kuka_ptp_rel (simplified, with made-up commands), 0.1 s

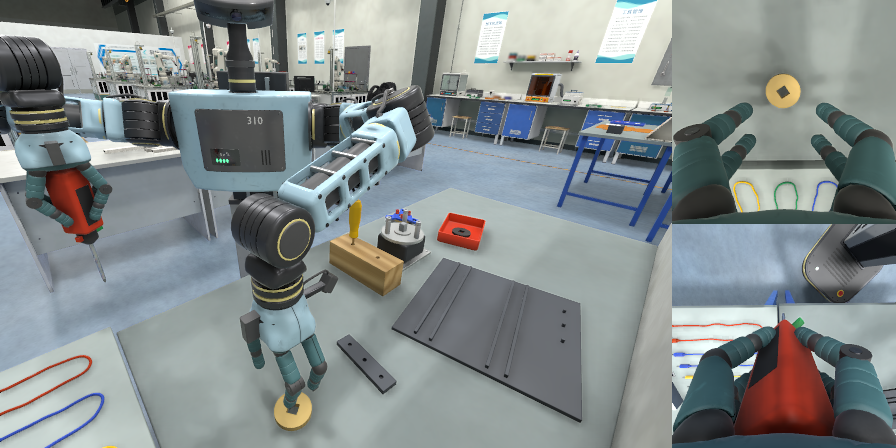R joints 108 65 -85 125 -71 102 112, 369 -223 256, 0 1 -100, -65 76 1, 16, tips 20 -15 129, 19 17 130, -19 19 131, -19 -17 130. L joints 104 22 -118 72 -70 73 83, 564 132 103, 0 0 -100, 77 64 0, 60, tips 19 38 130, 19 -38 131, -19 -38 131, -19 38 131. Torso joints 668. Base. Camera 856 181 476, -89 5 -44, 5 100 2

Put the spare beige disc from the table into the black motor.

R: GRIP(1.5)
L: PTP_REL {A1 -0.15, A2 0.01, A3 -0.07, A4 0.04, A5 -0.09, A6 -0.19, A7 0.04}
L: GRIP(59.3)
L: SET_thumb({thumb_x -0.5, thumb_y -1.6, thumb_z 0.0})
L: SET_index({index_x 0.0, index_y 1.7, index_z 0.0})
L: SET_ring({ring_x 0.0, ring_y -1.0, ring_z 0.0})
